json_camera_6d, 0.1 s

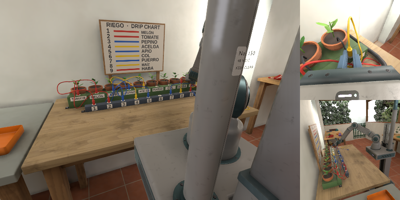R 340 -153 1158, 21 10 97, 97 9 -22, 13. Base. Camera 367, 1 -93 -36
{"arm": {"position": [0.340, -0.153, 1.158], "rotation": [0.111, -0.991, 0.076, 0.972, 0.092, -0.218], "gripper": 0.013}, "base": [0.000, 0.000, 0.000]}

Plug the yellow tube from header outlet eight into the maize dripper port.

{"arm": {"position": [0.340, -0.153, 1.158], "rotation": [0.110, -0.991, 0.075, 0.972, 0.092, -0.218], "gripper": 0.025}, "base": [0.000, 0.000, 0.000]}
